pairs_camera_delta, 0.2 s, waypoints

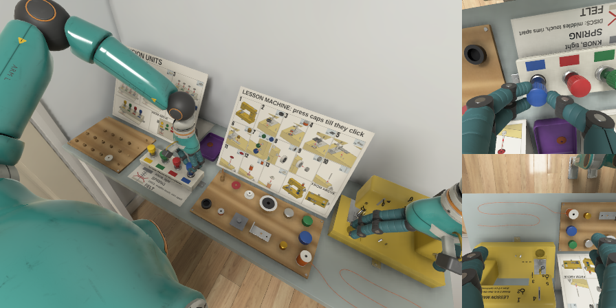R 315 174 417, -6 65 75, -90 -37 25, 126, tips 0 -75 146, 12 74 147, -12 74 147. L -137 34 726, -5 65 76, -76 -52 39, 16, tips 0 17 144, 12 -16 146, -12 -17 146. Base. Camera 656, 6 -65 -75

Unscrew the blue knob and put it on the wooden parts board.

R: position x=+0 y=+0 z=+0 | L: position x=+0 y=+0 z=+1 rotation rx=+0.0 ry=+0.4 rz=+0.5 grip=-15 thumb thumb_x=+0 thumb_y=-11 thumb_z=-4 index index_x=+0 index_y=+8 index_z=-3 middle middle_x=+0 middle_y=+9 middle_z=-3 | base forward=+0 left=+0 turn_left=+0.0
